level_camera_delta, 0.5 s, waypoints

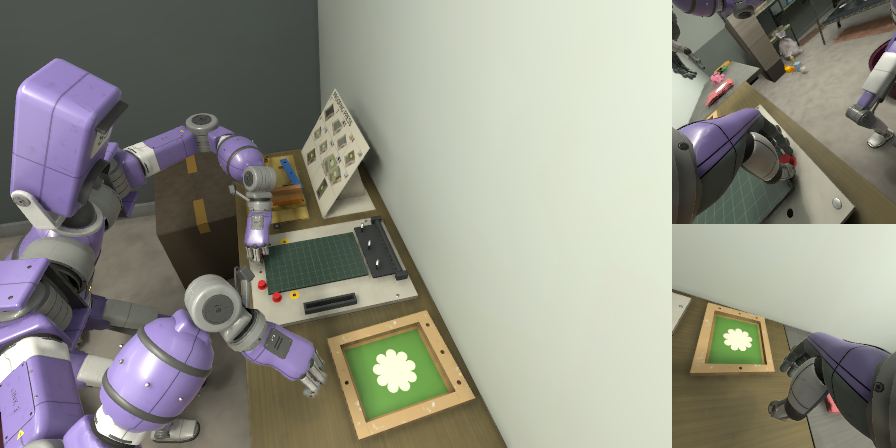R -72 633 262, 0 100 0, 95 0 -30, 47, tips 15 16 124, 21 78 125, 4 78 126, -12 79 122. L -223 789 660, 0 100 0, 3 0 100, 13, tips 15 -33 125, 24 -61 125, 6 -62 126, -11 -43 56. Base. Camera 822, 0 71 71, 100 0 0

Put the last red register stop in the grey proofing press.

R500500500500500500501t500500500i500500500m500500500r500499500 L500500500500500500518t500510500i500491500m500492499r500501505 B500500500
